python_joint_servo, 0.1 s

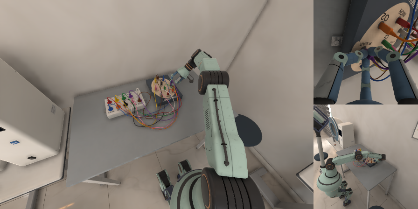R joints 29 61 37 41 91 -118, 604 -176 62, 8 64 -77, 11 76 64, 4, tips 0 -4 144, 11 6 146, -12 7 146. Torso joints 208. Base. Head -22 52. Camera 45 182 629, 57 -23 -79, -37 -93 0
arm.servo_j([0.505, 1.069, 0.647, 0.721, 1.582, -2.054])
arm.gripper.move(0.004)
arm.move_thumb(0.000, -0.004, 0.144)
arm.move_index(0.011, 0.006, 0.146)
arm.move_middle(-0.012, 0.007, 0.146)
torso.move(0.208)
base.move(0.000, 0.000, 0.000)
head.move(-0.382, 0.908)

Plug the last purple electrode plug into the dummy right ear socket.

arm.servo_j([0.503, 1.062, 0.652, 0.717, 1.583, -2.048])
arm.gripper.move(0.008)
arm.move_thumb(0.000, -0.007, 0.144)
arm.move_index(0.013, 0.008, 0.146)
arm.move_middle(-0.014, 0.009, 0.146)
